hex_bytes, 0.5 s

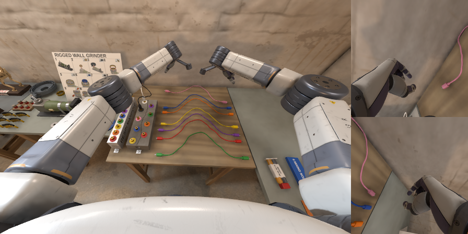R 328 392 581, 62 77 -16, 27 -2 96, 10, tips 15 29 124, 15 64 125, 6 44 74, -10 40 66, -21 39 60. L -53 390 693, -41 87 27, -29 16 -94, 10, tips 15 -29 124, 15 -64 125, 7 -44 74, -10 -40 66, -22 -39 60. Base. Head 0 52. Camera 575, 0 78 62, 100 0 0

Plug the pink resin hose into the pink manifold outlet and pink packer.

9617F69A4800800800E418008008008008008008008008008008008008008008008F88519D2800800800E5A800800800800800800800800800800800800800800800800800800800800
